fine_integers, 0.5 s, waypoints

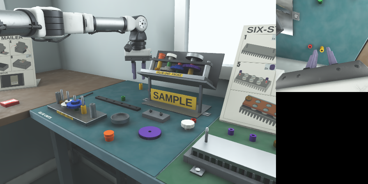R 921 -2 64, -2 0 -100, -26 97 0, 30. Base. Camera 166 -443 269, 82 49 -30, 50 -87 -4
92139,-174,6384,4066,-30952,0,2990,0,0,0

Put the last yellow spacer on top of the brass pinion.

93273,-171,5453,4012,-31090,-108,2990,-6,-6,2
